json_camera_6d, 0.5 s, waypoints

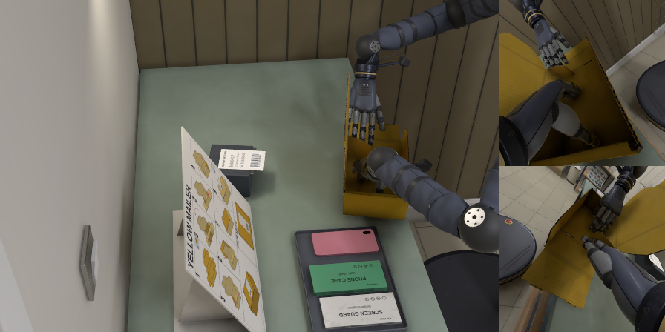R 324 -107 1943, 1 76 65, -14 65 -75, 29, tips 56 104 74, 28 143 97, 4 152 104, -17 144 98, -40 123 85. L 313 66 1756, 1 74 68, 0 68 -74, 96, tips 15 13 123, 21 -105 124, 4 -105 125, -12 -107 122, -28 -105 102. Base. Camera 2017, -1 -76 -65
{"right": {"position": [0.324, -0.107, 1.943], "rotation": [0.990, 0.087, -0.115, -0.144, 0.649, -0.747], "gripper": 0.029, "thumb": [0.056, 0.104, 0.074], "index": [0.028, 0.143, 0.097], "middle": [0.004, 0.152, 0.104], "ring": [-0.017, 0.144, 0.098], "little": [-0.040, 0.123, 0.085]}, "left": {"position": [0.313, 0.066, 1.756], "rotation": [1.000, -0.007, 0.000, 0.004, 0.676, -0.737], "gripper": 0.096, "thumb": [0.015, 0.013, 0.123], "index": [0.021, -0.105, 0.124], "middle": [0.004, -0.105, 0.125], "ring": [-0.012, -0.107, 0.122], "little": [-0.028, -0.105, 0.102]}, "base": [0.000, 0.000, 0.000]}

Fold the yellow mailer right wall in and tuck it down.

{"right": {"position": [0.360, -0.134, 1.978], "rotation": [0.964, 0.169, -0.206, -0.266, 0.603, -0.752], "gripper": 0.030, "thumb": [0.055, 0.104, 0.074], "index": [0.027, 0.143, 0.097], "middle": [0.004, 0.154, 0.101], "ring": [-0.018, 0.145, 0.097], "little": [-0.040, 0.123, 0.085]}, "left": {"position": [0.312, 0.070, 1.759], "rotation": [1.000, -0.010, -0.004, 0.004, 0.664, -0.748], "gripper": 0.096, "thumb": [0.014, 0.012, 0.123], "index": [0.021, -0.105, 0.124], "middle": [0.003, -0.108, 0.125], "ring": [-0.012, -0.107, 0.122], "little": [-0.028, -0.105, 0.102]}, "base": [0.000, 0.000, 0.000]}
